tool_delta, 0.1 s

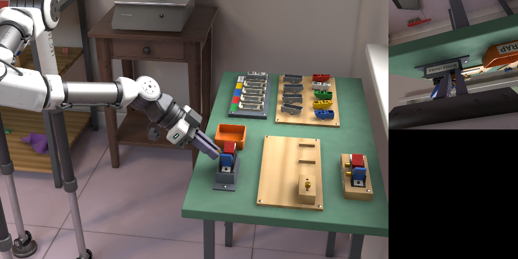R 35 716 1144, 74 66 -13, 17 0 99, 10. Base. Camera 760, -1 50 87, 100 2 0

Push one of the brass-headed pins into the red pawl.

R497500503500500500490 B500500500
